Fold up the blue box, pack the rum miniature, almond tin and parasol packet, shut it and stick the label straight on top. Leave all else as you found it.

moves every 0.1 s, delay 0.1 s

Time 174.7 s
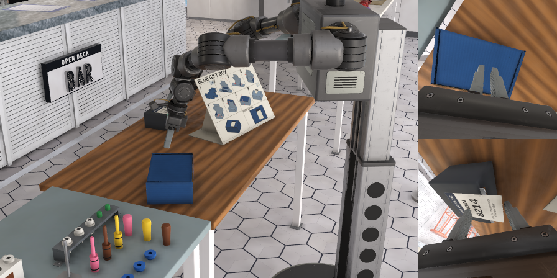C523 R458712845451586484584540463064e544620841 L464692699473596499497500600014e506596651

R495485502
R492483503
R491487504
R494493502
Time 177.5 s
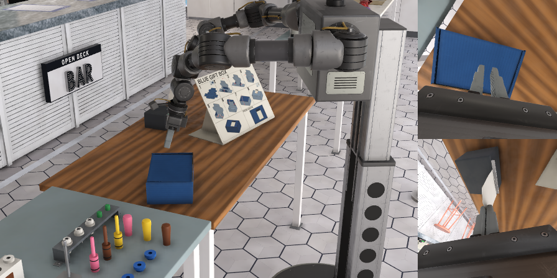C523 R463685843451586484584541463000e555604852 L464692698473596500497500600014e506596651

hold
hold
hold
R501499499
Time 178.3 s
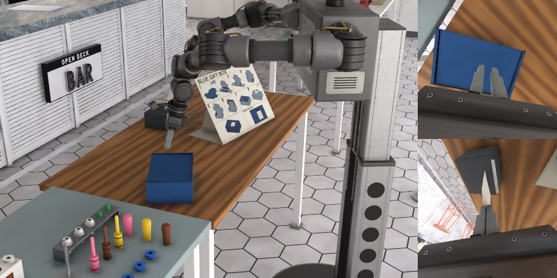C523 R462685843451586484584540463000e555604852 L464692698473596499497500600014e506596651

R469489460502497507500
R460486448502497508500e474501485
R461487449502497508500e472501483
R464487448501496508500e476501483
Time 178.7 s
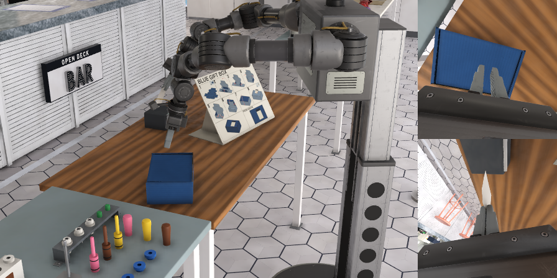C523 R448680825444581484581550468000e546605846 L464692698473596500497500600014e506596651

R470489449501497509500
R483493448502497509500
R496498445502497509500
R507502442502496509500
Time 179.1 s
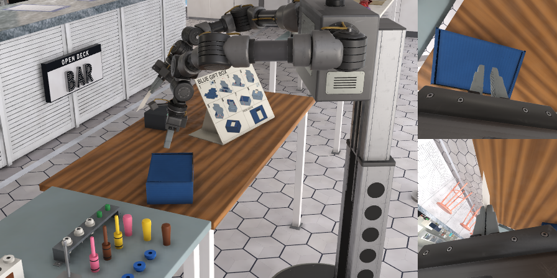C523 R440677802435574483575560473000e539608841 L464692699473596499497500600014e506596651

R514504441501496510500
R519507441502496511500e499517495
R522509443502495512500e498519493
R525512447502494514500e502526493
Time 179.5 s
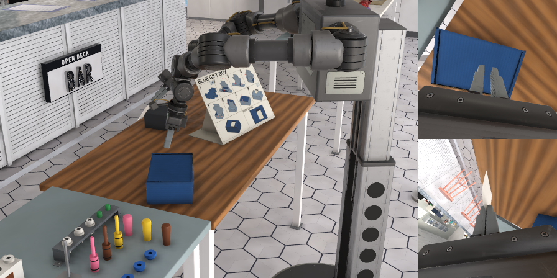C523 R447680778425563481566572479000e538614838 L464692698473596500497500600014e506596651

R530516449503493517500e506535492
R533518452503493519500
R535518453503492519500
R535518454504492519500
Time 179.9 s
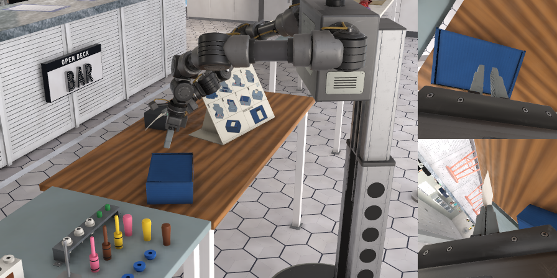C523 R460687757414545474549587489000e540631833 L464692698473596499497500600014e506596651

R535518453504493520500
R534517452504494520500
R532516451504494518500e510551454
R524512448503495514500e505541452
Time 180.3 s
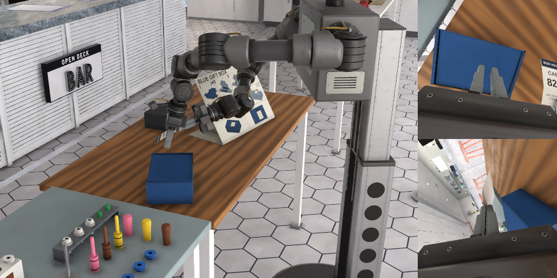C523 R474694737408523468526597498000e544654817 L464692698473596500497500600014e506596651

R516508443502496510500e501534449
R508504439501498506500e498528446
R503502439e497522445
R502505442e498518446
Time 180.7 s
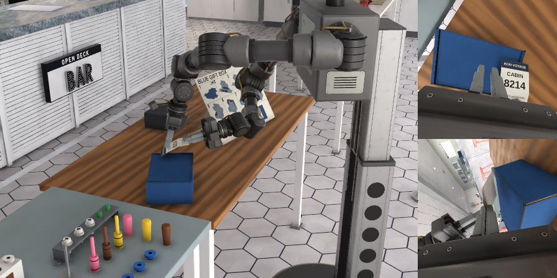C523 R478697712408515465516599500000e544666795 L464692698473596499497500600014e506596651

R501508449e500514451
R501506469
hold
hold
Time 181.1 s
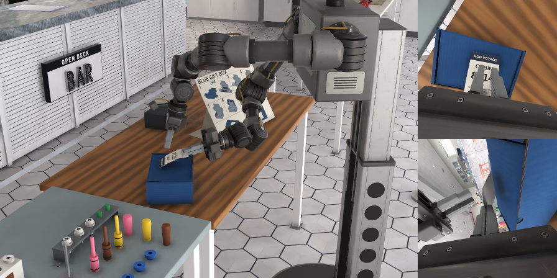C523 R478699698408515465516599500000e544670781 L464692698473596500497500600014e506596651

R500500502
hold
L500500499
R497503500500501501500 L495506499500500499506
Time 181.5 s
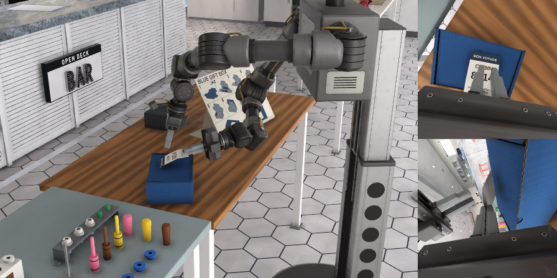C523 R478699698408515465516599500000e544670781 L464692698473596500497500600014e506596651

R493509502500503501500 L487518499500501496500
R493514503500503500500 L481527500500501494508
R496514502 L479530500500501493500
R499511501 L484527500500501495500
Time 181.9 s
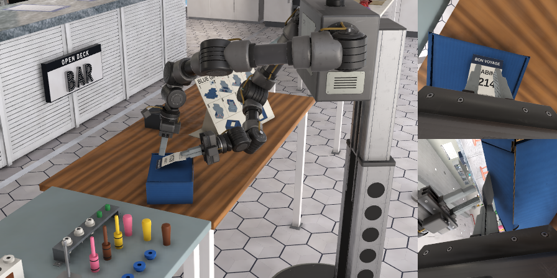C523 R476703699406515468516599500000e546672779 L457702698481598500498500600026e509605659

L492521501500501498500
L498517500
L500514499
R500500499500500500512 L500509500
